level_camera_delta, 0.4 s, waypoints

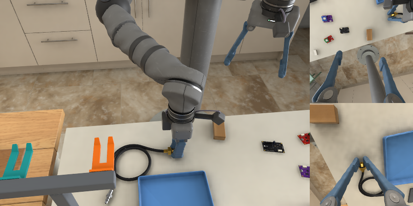R 63 606 391, 0 100 0, 6 0 -100, 12. L 264 403 522, 0 100 0, -93 0 37, 124. Camera 622, 0 72 69, 100 0 0

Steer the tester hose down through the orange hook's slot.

R500492500499501497488
